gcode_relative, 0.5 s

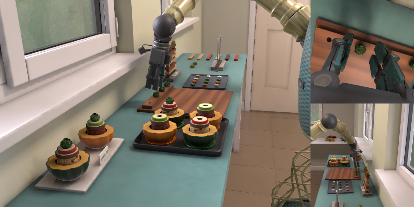R 740 -96 85, 20 -4 -98, -19 -98 0, 44. Camera 571 1182 431, 12 -94 -32, -99 -12 -4

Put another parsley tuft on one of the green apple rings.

G91 G1 X6.3 Y-0.5 Z-30.5
